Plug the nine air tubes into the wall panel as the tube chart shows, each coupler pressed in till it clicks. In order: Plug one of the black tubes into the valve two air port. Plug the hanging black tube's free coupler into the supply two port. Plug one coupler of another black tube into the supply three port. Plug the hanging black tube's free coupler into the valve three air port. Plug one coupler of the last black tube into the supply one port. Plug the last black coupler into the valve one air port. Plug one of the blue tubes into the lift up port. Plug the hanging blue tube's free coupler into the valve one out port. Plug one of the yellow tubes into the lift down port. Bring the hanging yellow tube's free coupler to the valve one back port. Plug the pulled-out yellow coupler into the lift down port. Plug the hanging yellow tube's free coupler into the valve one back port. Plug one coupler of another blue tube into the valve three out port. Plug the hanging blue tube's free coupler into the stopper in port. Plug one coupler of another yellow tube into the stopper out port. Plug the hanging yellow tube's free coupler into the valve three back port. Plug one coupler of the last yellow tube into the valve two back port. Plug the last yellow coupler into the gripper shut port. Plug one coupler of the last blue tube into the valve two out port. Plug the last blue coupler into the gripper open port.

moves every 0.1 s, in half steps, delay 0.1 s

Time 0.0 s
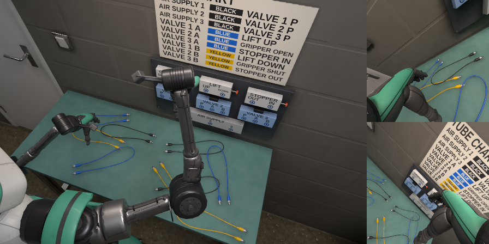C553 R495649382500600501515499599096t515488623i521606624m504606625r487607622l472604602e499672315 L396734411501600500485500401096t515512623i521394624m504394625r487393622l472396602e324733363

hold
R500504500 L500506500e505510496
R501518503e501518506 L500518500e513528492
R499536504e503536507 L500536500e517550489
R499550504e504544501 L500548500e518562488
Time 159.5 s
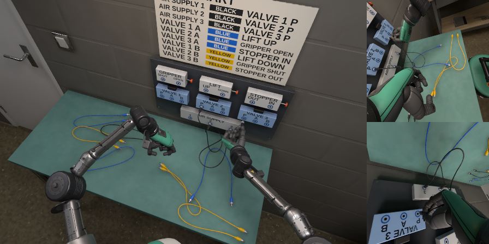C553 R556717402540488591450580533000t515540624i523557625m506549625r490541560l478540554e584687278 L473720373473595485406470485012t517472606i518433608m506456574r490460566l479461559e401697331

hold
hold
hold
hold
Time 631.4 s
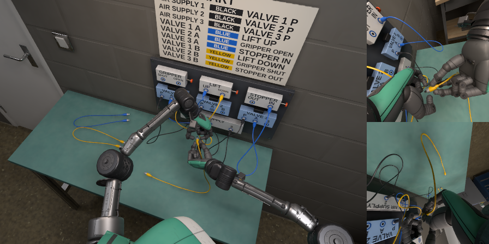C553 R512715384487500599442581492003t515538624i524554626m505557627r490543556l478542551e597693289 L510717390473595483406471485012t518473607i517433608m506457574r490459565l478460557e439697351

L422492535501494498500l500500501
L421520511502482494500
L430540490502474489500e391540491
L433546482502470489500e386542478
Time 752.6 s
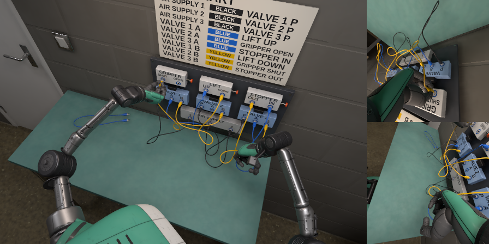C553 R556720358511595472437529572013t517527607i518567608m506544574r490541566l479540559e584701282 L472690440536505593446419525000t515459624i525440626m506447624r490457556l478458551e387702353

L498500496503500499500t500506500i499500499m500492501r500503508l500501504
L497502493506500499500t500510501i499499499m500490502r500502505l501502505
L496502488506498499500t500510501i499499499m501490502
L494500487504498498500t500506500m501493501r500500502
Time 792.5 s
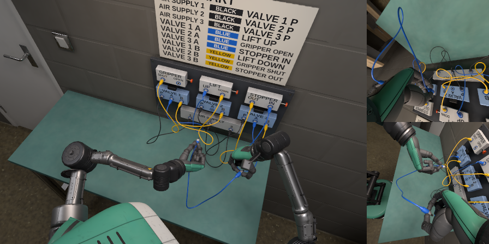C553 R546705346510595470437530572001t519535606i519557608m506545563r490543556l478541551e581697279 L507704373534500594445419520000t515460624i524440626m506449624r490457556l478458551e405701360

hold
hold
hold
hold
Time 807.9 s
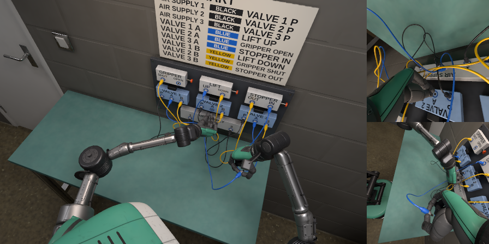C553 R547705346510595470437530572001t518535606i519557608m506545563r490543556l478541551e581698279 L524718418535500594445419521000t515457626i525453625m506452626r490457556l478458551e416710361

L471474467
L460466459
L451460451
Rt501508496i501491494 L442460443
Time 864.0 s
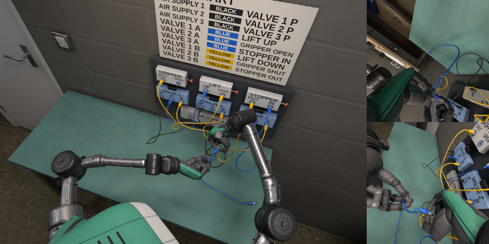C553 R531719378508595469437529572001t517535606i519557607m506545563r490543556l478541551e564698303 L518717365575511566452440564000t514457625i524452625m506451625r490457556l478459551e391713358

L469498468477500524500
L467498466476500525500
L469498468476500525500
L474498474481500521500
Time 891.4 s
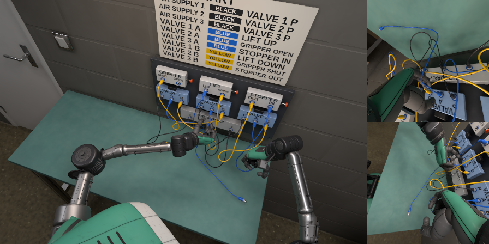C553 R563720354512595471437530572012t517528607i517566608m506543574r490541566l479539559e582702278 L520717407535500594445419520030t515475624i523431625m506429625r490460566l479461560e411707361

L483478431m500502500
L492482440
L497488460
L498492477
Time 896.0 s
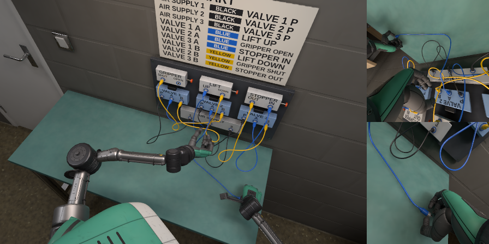C553 R563777349500600500539500592012t517528607i518566607m506543574r490541566l479539559e587716248 L516713391535500594445419520029t515475624i523431625m506432625r490460566l479461560e407705361

hold
Rt500504500i500496501
hold
Ri500496501
Rt501503500i501496501
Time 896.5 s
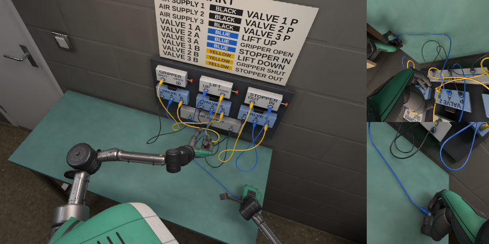C553 R563777349500600501539499592008t517530606i518563607m506543574r490541566l479539559e587716248 L516713391535500594445419520029t515475624i523431625m506432625r490460566l479461560e407705361

R499504497i500496501
R499502497t500502500i500496501
Rt500502500i500496501
Rt500499500i500499500
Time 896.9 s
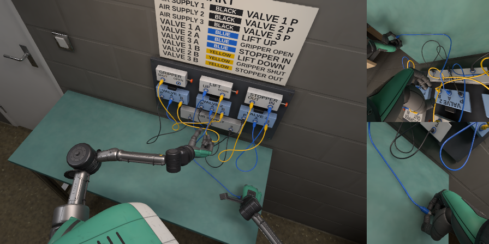C553 R563777349500600501539499592003t518533606i518559608m506543574r490541566l479539559e587716248 L516713391535500594445419520029t515475624i523431625m506432625r490460566l479461560e407705361

Rt501503498i501496498m500500498r500500499l500500499
Rt501507496i501494496m500500497r500500497l500500497
Rt501508495i502493496m500500497
R500498500t500509496i501492497m500500497r500500497 L496498488500504500500
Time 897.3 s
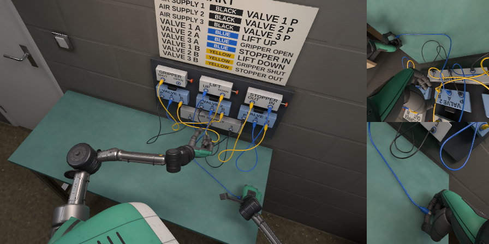C553 R563777349500600500539500592001t518534606i519558607m507543572r490541564l479540558e587716248 L516713391535500594445419520029t515475624i523431625m506432625r490460566l479461560e407705361

R500494500m500500497r500500497l501501498 L490498467500514500500e475494498
R500484500t501507497m500500497l501501498 L485498447501522498500
R498470499m500500497r500500497l501501498 L479496434501526498500
R498452499m500500497l500500498 L479496426501528498500
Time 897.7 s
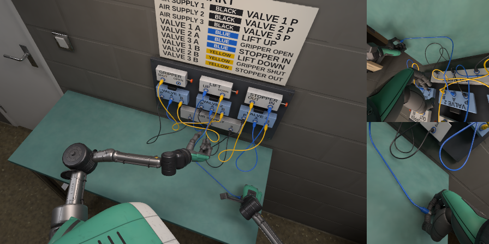C553 R563776349500600500539500592000t517535605i518557607m507544569r490541561l479540555e588716248 L515713385543499590447419525029t515475624i523431625m506432625r490460566l479461560e403704360

R501432498m500500497r500501497l500500498 L482498426501530498500
R496428507497494501500 L494498432503530499500
R481442518494480501500i502492496m500501498r500501498l500501498 L514502442502530501500
R471454529490470501500 L530506455500528500500
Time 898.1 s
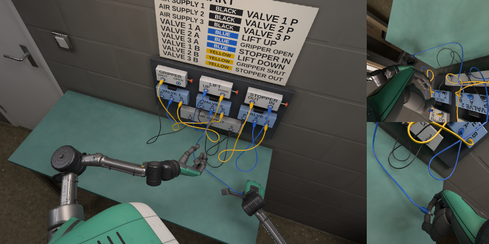C553 R563765348500600500539500592001t518535605i518557607m507544565r490541558l479541553e588713248 L512712371559498581451419534029t515475624i523431625m506432625r490460566l479461560e394706359

R468454534489466502500 L535506468501522498500
R465452535489466502500m500501499r500501499 L528504483501514498500
R464452534489466502500 L513500492
R464450534491464503500
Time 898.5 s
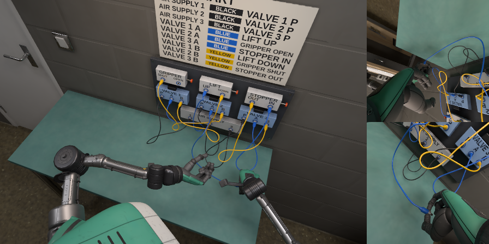C553 R556753355500600492515508598001t518535605i520557607m507545564r490542556l478541551e587713258 L519713361573497568458419541029t515475624i523431625m506432625r490460566l479461560e396707359

R465450535491464503500e488484559
R466450533489466502500
R466450533489466502500
R464452534491466503500
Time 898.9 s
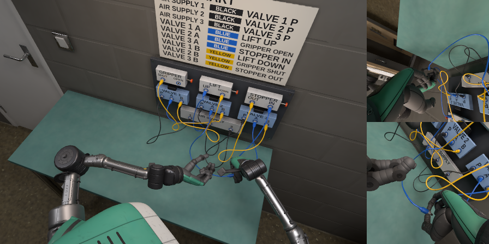C553 R548742362501599484489516598001t518535605i520557607m507545563r490542556l478541551e585710271 L519713361573497568458419542029t515475624i523431625m506432625r490460566l479461560e396707359

R464452534491466503500t501509496i501491495r499501500 L500500500
R464452534490466501500
R465452535490466501500
R465450535491466503500
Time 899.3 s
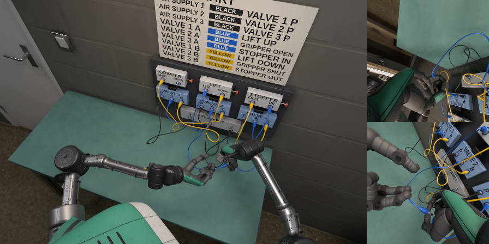C553 R541732369504597477464523591001t518535605i520557607m507545563r490543556l478541551e578706286 L519713361573497568458419542029t515475624i523431625m506432625r490460566l479461560e396707359

R465450532491464503500
R468456527492470502500
R476468522493478500500
R486480515496486499500
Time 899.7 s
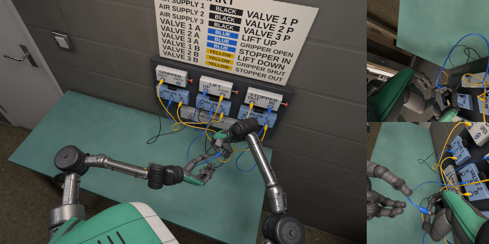C553 R534722376508595472443528577001t518535605i520557607m507545563r490543556l478541551e568701299 L519713361573497568458419542029t515475624i523431625m506432625r490460566l479461560e396707359

R493488507497492501500
R496494502500496500500
hold
hold
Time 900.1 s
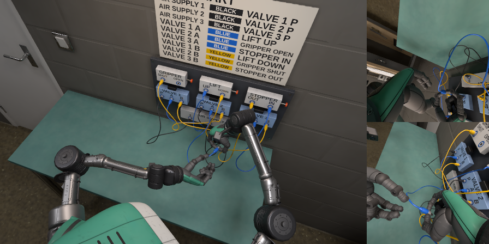C553 R531719378511595470437530572001t518535605i520557607m507545563r490543556l478541551e563699304 L519713361574497568458419542029t515475624i523431625m506432625r490460566l479461560e396707359

hold
hold
hold
hold
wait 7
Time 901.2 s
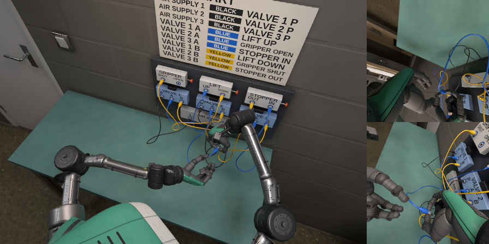C553 R531719378511595470437530572001t518535605i520557607m507545563r490543556l478541551e564699303 L519713361574497568458419542029t515475624i523431625m506432625r490460566l479461560e396707359

L512496510496498507500
L526492522490494512500
L534488525487492513500
L531492525487494513500
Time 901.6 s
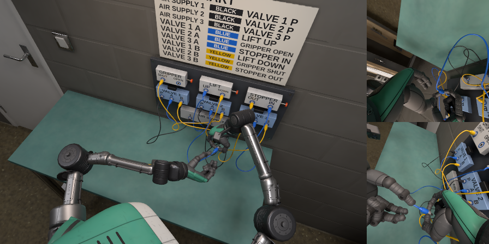C553 R531719378511595470437530572001t518535605i520557607m507545563r490543556l478541551e564699303 L522712364572504570461419544029t515475624i523431625m506432625r490460566l479461560e400704360

L525498528
L516506527
L505514525
L496514521
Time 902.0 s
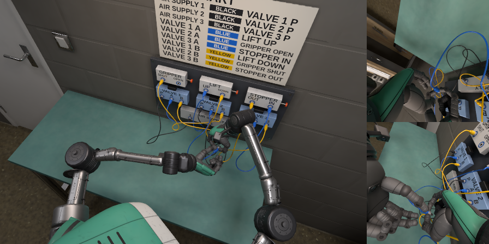C553 R531719378511595470437530572001t518535605i520557607m507545563r490543556l478541551e564699303 L527713370570511571464420547029t515475624i523431625m506432625r490460566l479461560e407702360

L491512513
L493508507
hold
L499500502
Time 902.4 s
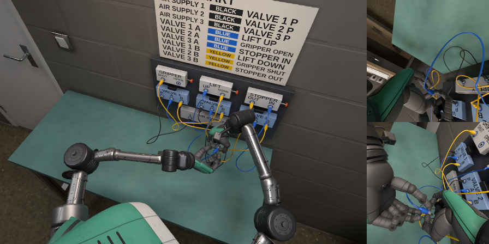C553 R531719378511595470437530572001t518535605i520557607m507545563r490543556l478541551e564699303 L526715373570510571464420547029t515475624i523431625m506432625r490460566l479461560e405704360

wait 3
Lt500498500i500502500m500503500
Lt500495500i500504500m500505500
Li500504500m500505500
Lt500496500i500504500m500505500
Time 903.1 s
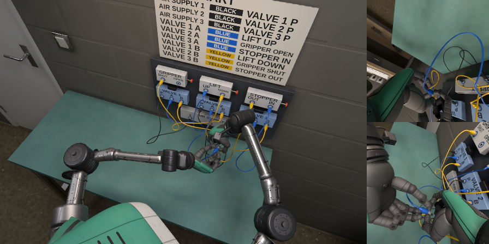C553 R531719378511595470437530572001t518535605i520557607m507545563r490543556l478541551e564699303 L526715373570510571464420547023t515472624i523434625m506435625r490460566l479461560e405704360

Lt500496500i500504500m500505500
Lt500496500i500504500m500505500
Lt500496500i500505500m500505500
Lt500496500i500505500m500505500
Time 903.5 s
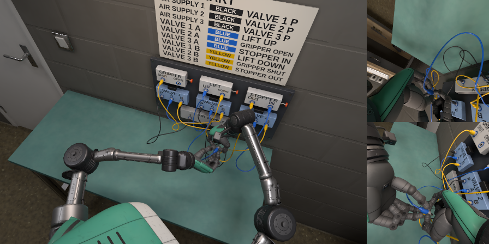C553 R531719378511595470437530572001t518535605i520557607m507545563r490543556l478541551e564699303 L526715373570510571464420547012t515467624i523439625m506441625r490460566l479461560e405704360

Lt500496500i500505500m500505500
Lt500496500i500505500m500501500
Lt500499500i500501500m500502499
Lt500492497i499503498m500505497r500500499l500500499
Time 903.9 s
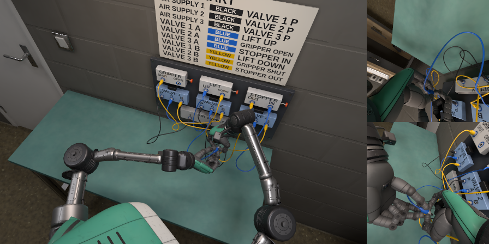C553 R531719378511595470437530572001t518535605i520557607m507545563r490543556l478541551e564699303 L526715373570510571464420547007t515465625i524443626m506444626r490460566l479461560e405704360

Lt501486495i499506497m500508496r500500497l500500497
Lt501488496i499505498m500507497l501500497
Lt501488496i499506498r500500497
Rt501507498i500493497 Lt501489496m499507497r500500497l501499498
Rt500502499i500497499 Ll500500498
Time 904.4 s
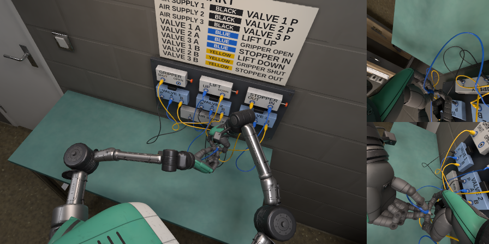C553 R531719378511595470437530572001t518535605i520557607m507545563r490543556l478541551e564699303 L526715373570510571464420547005t515464624i524443625m507445626r490460563l479461557e405704360

Rt500499500i500501500 Lt501490497r500500497l500500498
Rt500499500 Lm500506497r500500497l500500498
Rt500498500i500501499 Lt501491497l500499498
Rt500497501i500502499 Li499505498m500505498r499499498l500499498
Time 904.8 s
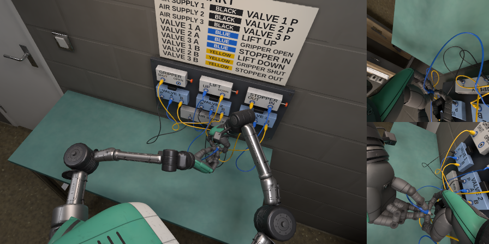C553 R531719378511595470437530572003t517534606i519559608m507545563r490543556l478541551e564699303 L526716373570510571464420547004t515464624i524443625m506445625r491460559l479460554e405704360

Rt500494502i500506500m500499502r500499501l500499501 Ll500499498
Rt500492501i499508500m500499505r500500503l501498503 Lm499505498
Rt500493500i498505500m500498507r500499504l501498505 Lr500499499l500499499
Rt500499499m500499507l500500504
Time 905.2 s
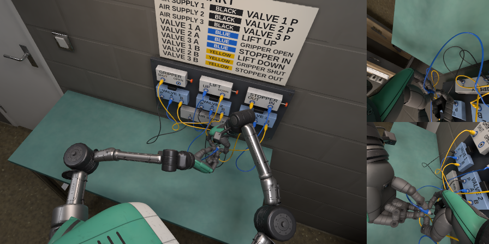C553 R531719378511595470437530572009t517530607i519563608m507545564r490542557l478541552e564699303 L526715373570510571464420547004t516464624i524443625m507445625r490459557l479459552e405704360

R500498500t500502500m500500506r500497504l500500502
R502498501r500498504l500500502 Lr500498499
R504494505 L497496501500498500500
R511482519r500500502l500500502 L477486514502494501500
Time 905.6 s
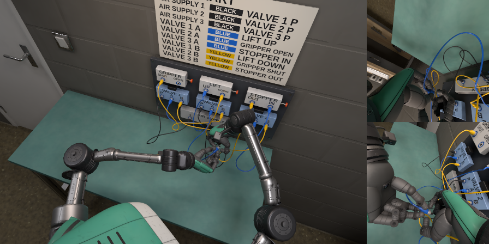C553 R532719378511595470437530572013t517527606i517567607m507543573r490540562l478540556e563699304 L526715373570510571464420547004t516463624i524443625m506445625r490459557l478458551e405704360

R522470529r500500502 L454476530503488499500e463484495
R552472512l501500502 L434466543504484498500
R577482488e519486479 L425462549504480498500
R569500459 L425458549504480498500
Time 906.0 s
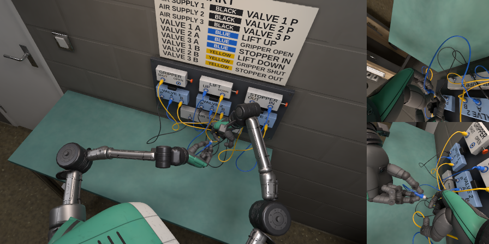C553 R537715382511595470437530572013t517528607i517567607m507544574r490540565l478539559e560695306 L517711379564509576460419543004t516463624i524443625m506446625r490457556l478458551e398702359

R540514438 L425456549504480498500t500489497i498506498
R524522427 L422460550504478498500
R519522427 L420458553505478496500
R517520430500498500500 L420458553505480496500
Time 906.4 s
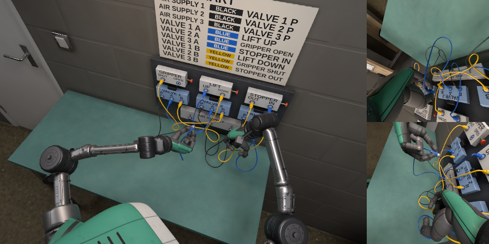C553 R548717371511595471437530572013t517528607i517567607m507544574r490540566l479539559e571698295 L501702390552505585453419534004t516463624i523443625m506446625r490457556l478458551e386700356

R516518439 L425460553504480498500
R511510462500500500500 L433462562504480498500
L449468572504482498500
L480480585503490499500e511492505
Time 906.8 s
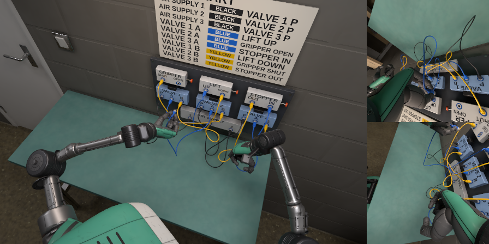C553 R552720359512595472437529572013t517528607i517567607m507544574r490540566l479539559e579703284 L484693403540501592447419524004t516463624i523442625m506445625r490457556l478458551e378699352

L512492591e537492517
Re501492498 L525498576500498500500e541496517
L522500550
L511500527
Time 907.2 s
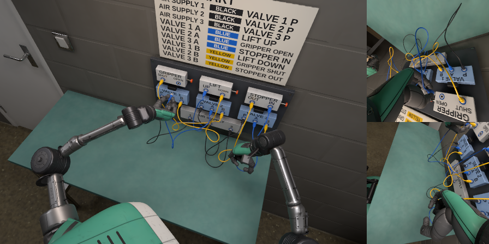C553 R552721359512595471437529572013t517528607i517567607m507544574r490540566l479539559e579703284 L484691421535501594445419521004t516463624i523442625m506445625r490457556l478458551e383698355

L506500513i499507498m500506497
hold
L502500501
hold
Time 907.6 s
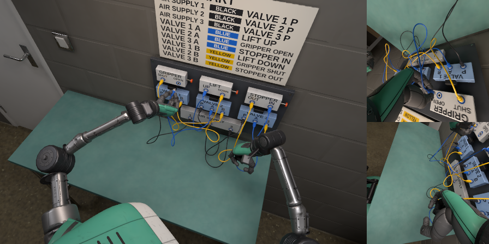C553 R551720359512595471437529572013t517528607i517567607m507544574r490540566l479539559e579702284 L485691425535501594445419521004t516463624i524442625m506446625r490457556l478458551e386698356

hold
hold
hold
hold
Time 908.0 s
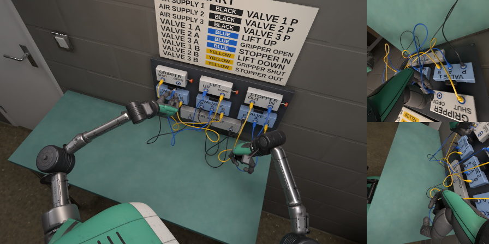C553 R552720359512595471437529572013t517528607i517567607m507544574r490540566l479539559e579702284 L486691425535500594445419521004t516463624i524443626m506446625r490457556l478458551e386698356

hold
L506498523499500502500
L515498543496500502500t501487496i499508498m499507497
L515500536t501486495i499508497
